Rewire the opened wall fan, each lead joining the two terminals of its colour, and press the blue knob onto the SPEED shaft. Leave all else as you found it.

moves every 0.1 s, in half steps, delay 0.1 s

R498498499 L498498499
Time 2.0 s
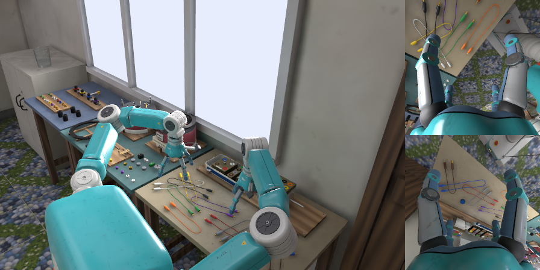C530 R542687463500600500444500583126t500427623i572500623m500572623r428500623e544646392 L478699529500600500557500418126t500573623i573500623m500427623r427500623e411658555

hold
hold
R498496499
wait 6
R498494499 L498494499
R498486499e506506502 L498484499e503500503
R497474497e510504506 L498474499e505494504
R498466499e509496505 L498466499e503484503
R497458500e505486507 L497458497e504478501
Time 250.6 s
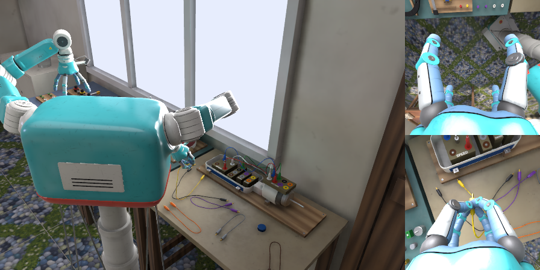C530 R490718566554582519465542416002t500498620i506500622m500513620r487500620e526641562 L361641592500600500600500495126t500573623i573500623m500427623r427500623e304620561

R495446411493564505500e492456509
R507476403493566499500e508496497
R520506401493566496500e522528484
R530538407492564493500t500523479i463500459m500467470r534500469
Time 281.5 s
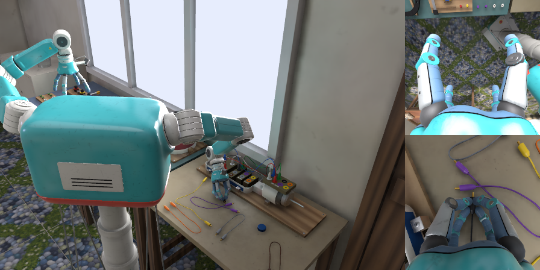C530 R530755550519571432418550529010t500492623i509500624m500515621r485500621e541663543 L361641592500600500600500495126t500573623i573500623m500427623r427500623e304620561

Rt500504501i494500500
Rt500502499i497500498m500504502r496500502
Rt500514490i478500485m500486493r514500493
Rt500525479i464500466m500471479r529500479
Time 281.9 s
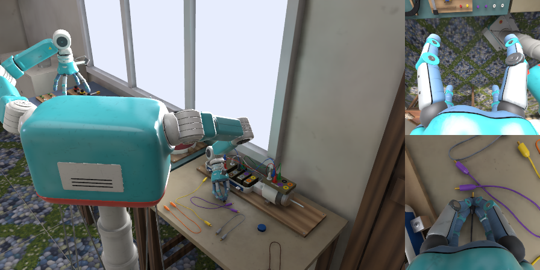C530 R530755550519571432418550529007t500494623i507500624m500515620r485500620e541663543 L361641592500600500600500495126t500573623i573500623m500427623r427500623e304620561

Rt500531470i459500451m500463466r537500466
R501506496t500528473m500464467
Rt500527474i459500452
Rt500526475
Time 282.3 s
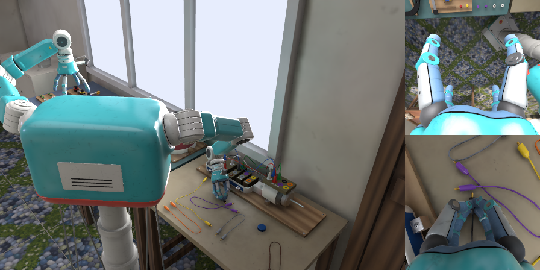C530 R530755549519570432419550529002t500498620i506500623m500513620r487500620e540663543 L361641592501600500600500495126t500573623i573500623m500427623r427500623e304620561

Ri460500453
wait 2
Re504518483
Re508530472
Re508534470
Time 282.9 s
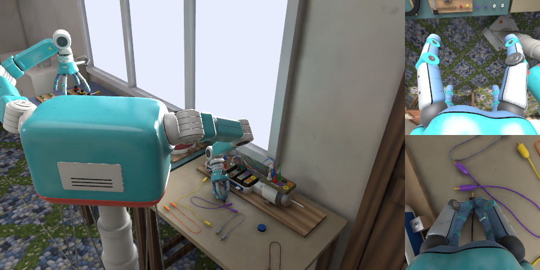C530 R530755549519570431419550529002t500498620i506500623m500513620r487500620e541666540 L361641592501600500600500495126t500573623i573500623m500427623r427500623e304620561

Re506534468
Re503534469
Re499534470
Re498534469
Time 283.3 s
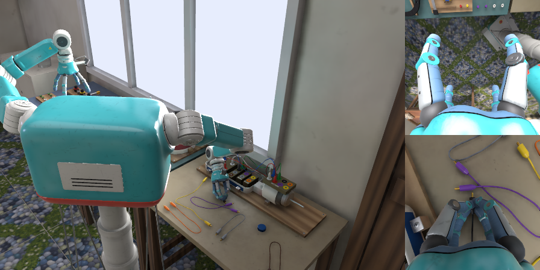C530 R530755549519570431419550529002t500498620i506500623m500513620r487500620e542672534 L361641592501600500600500495126t500573623i573500623m500427623r427500623e304620561

R501494496
R503476497
R508440497508500499500t500525476i461500454m500465467r535500467
R514402496521502497500t500521483i465500465m500470476r530500476
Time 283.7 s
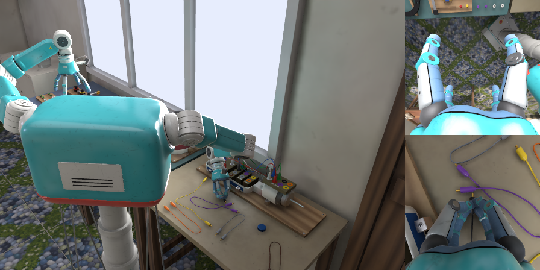C530 R530750549519572433418550530001t500498620i505500623m500513620r487500620e546671531 L361641592500600500600500495126t500573623i573500623m500427623r427500623e304620561

R522380493532504496500t500518486i468500471m500474480r527500480
R529374491539506497500t500520484i465500467m500471477r529500477e579392439
R535372490544506498500t500523480i462500461m500468472r532500472
R538372490549506498500t500525476i460500454m500465467r535500467
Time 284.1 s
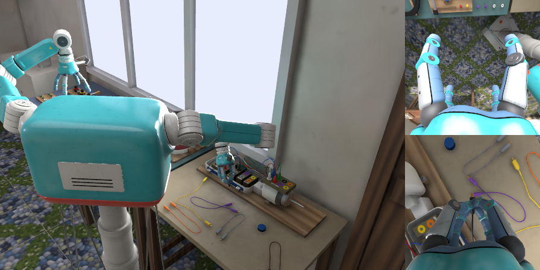C530 R536724549520587455421541546002t500498620i506500623m500513620r487500620e563649517 L361641592500600500600500495126t500573623i573500623m500427623r427500623e304620561

R540376487551508499500m500464466r536500466
R542376486554510502500t500523480i462500460m500467472r533500472
R551392484553510503500t500519485i467500469m500472479r528500479
R564412481550510504500t500518486i468500471m500473480r527500480
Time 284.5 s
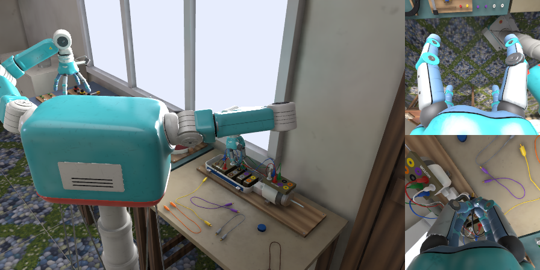C530 R546700547517598491425519563002t500498620i506500623m500513620r487500620e568615495 L361641592500600500600500495126t500573623i573500623m500427623r427500623e304620561

R575440480549508505500i467500470
R590476475547508507500
R601506471549508508500
R603532470549508511500
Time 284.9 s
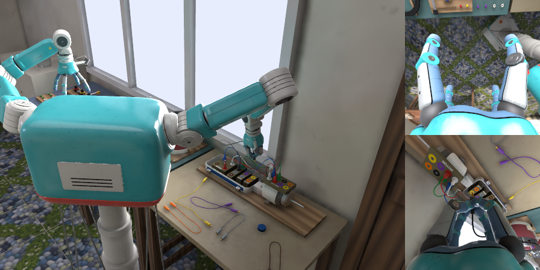C530 R564694542514596524428493569002t500498620i506500623m500513620r487500620e556589481 L361641592500600500600500495126t500573623i573500623m500427623r427500623e304620561

R598548469546508511500
R588548475540506508500t500520484i466500468m500472478r528500478e519526521
R572538481532504506500t500518486i467500471m500473480r527500480e521532531
R561534484526504507500e524540521
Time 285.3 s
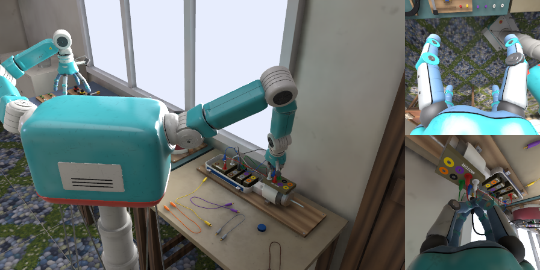C530 R582704537510586550433469567002t500498620i506500623m500513620r487500620e559593484 L361641592500600500600500495126t500573623i573500623m500427623r427500623e304620561

R558536492523504507500
R554548507523502507500i467500470
R547554525519502506500
R527542534510502504500
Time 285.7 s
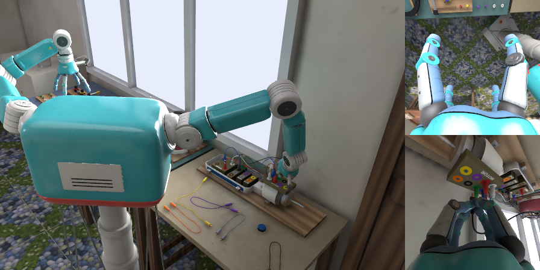C530 R594714538506577563436455562002t500498620i506500623m500513620r487500620e565607485 L361641592500600500600500495126t500573623i573500623m500427623r427500623e304620561

R509520529
R501506514
R499500504
hold
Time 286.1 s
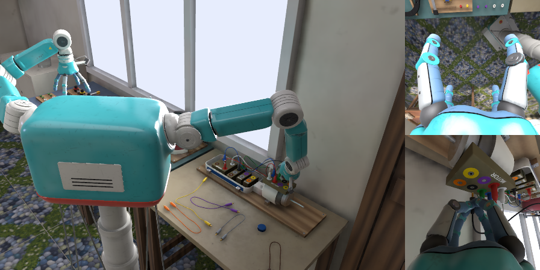C530 R595717542506577564436454562002t500498620i506500623m500513620r487500620e567612486 L361641592500600500600500495126t500573623i573500623m500427623r427500623e304620561

hold
hold
R500502497501498498500
R501508496501496496500
R501510496
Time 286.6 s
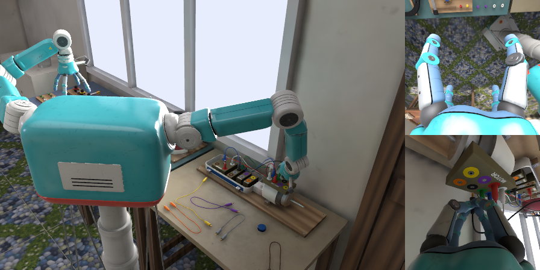C530 R595717542506576564435454561002t500498620i506500623m500513620r487500620e567612486 L361641592500600500600500495126t500573623i573500623m500427623r427500623e304620561

R501508498
R498508499
R498508499
R501508498
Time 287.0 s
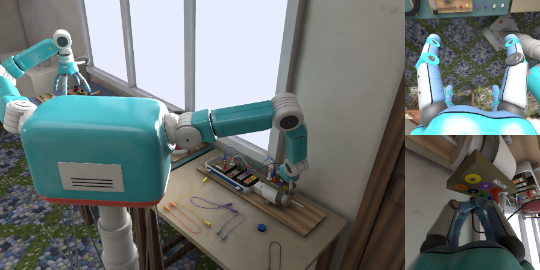C530 R595720542507576564434455560002t500498620i506500623m500513620r487500620e568614486 L361641592500600500600500495126t500573623i573500623m500427623r427500623e304620561

R501506498
R500506497t500521483i464500465m500470476r530500476
Rt500523479i462500459m500467471r533500471
R500506500t500525476i460500453m500464466r536500466
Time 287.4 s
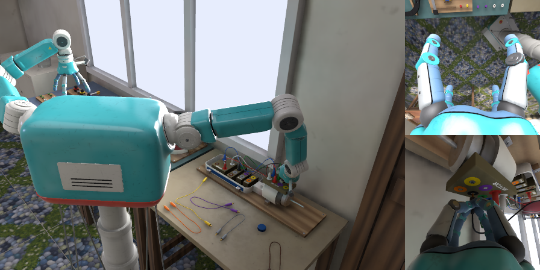C530 R595720542507576565434455560002t500498620i506500623m500513620r487500620e568615486 L361641592501600500600500495126t500573623i573500623m500427623r427500623e304620561

hold
hold
R500506497
R500506494
